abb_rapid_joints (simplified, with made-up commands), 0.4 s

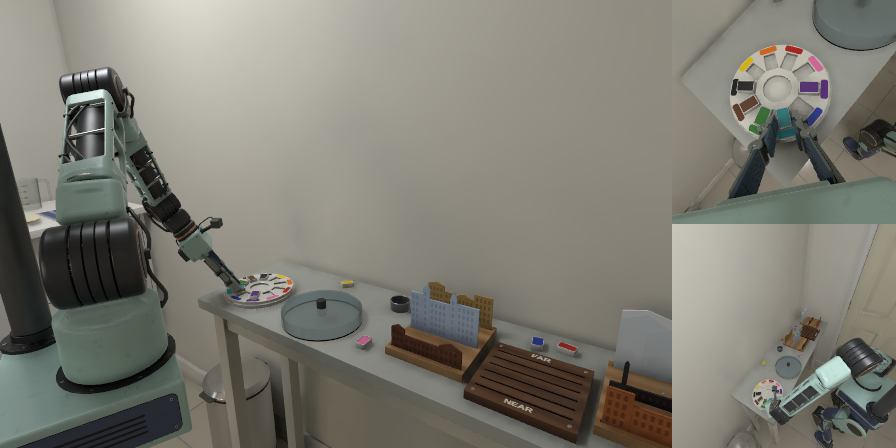R joints -84 48 -12 96 145 -42 117, 313 467 43, 51 -13 -85, -25 -97 0, 25. Torso joints 366. Base. Camera 59 -591 504, 47 84 -28, 87 -50 -4
MoveAbsJ [-83.6,47.8,-12.5,96.3,144.9,-42.0,117.0], v10, fine, tool0;
g_MoveTo 25.3;
Set_torso [366.3];
Set_base [0.0,0.0,0.0];

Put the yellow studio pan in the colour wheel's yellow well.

MoveAbsJ [-83.3,46.4,-12.3,96.6,144.9,-42.7,116.3], v30, fine, tool0;
g_MoveTo 36.2;
Set_base [-0.1,0.0,0.0];
